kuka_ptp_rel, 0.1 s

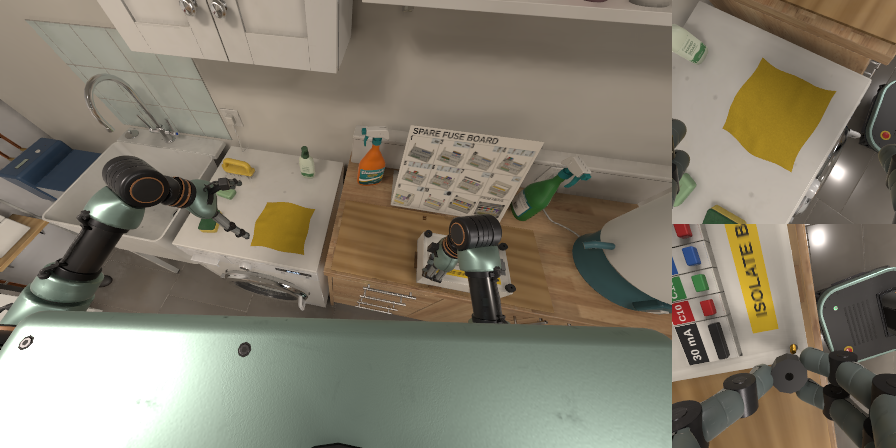R joints -12 13 127 14 -112 -153, 339 -270 121, 3 0 -100, -95 31 -2, 15, tips 0 -15 145, 12 19 147, -12 15 146. L joints -3 51 130 61 -84 49, 439 270 257, 35 -32 -88, -92 -32 -25, 126, tips 0 75 145, 12 -74 147, -12 -74 147. Torso joints 926. Base. Camera 118 3 760, 49 1 -87, 3 -100 0

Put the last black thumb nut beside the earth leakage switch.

R: PTP_REL {A1 -0.10, A2 -0.64, A3 0.11, A4 -0.77, A5 -0.38, A6 -3.32}
R: GRIP(0.4)
L: PTP_REL {A1 0.08, A2 -0.16, A3 -0.04, A4 -0.07, A5 -0.14, A6 -0.06}
